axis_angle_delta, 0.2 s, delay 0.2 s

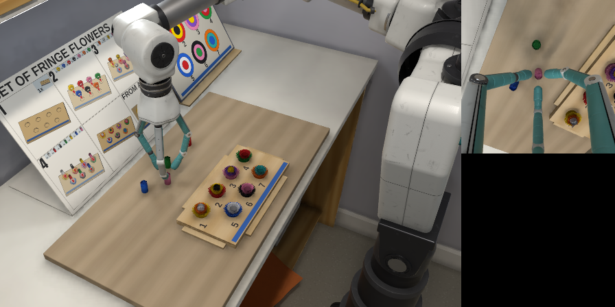R 506 57 67, 0 0 -100, -100 -4 0, 24, tips 0 -18 199, 16 9 200, -16 9 200. Base. Camera 10 626 756, 38 -65 -66, -86 -51 0

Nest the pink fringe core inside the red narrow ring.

position: 0.0 0.0 -1.6; thumb: 0.0 0.0 0.0; index: 0.0 0.0 0.0; middle: 0.1 0.0 0.0
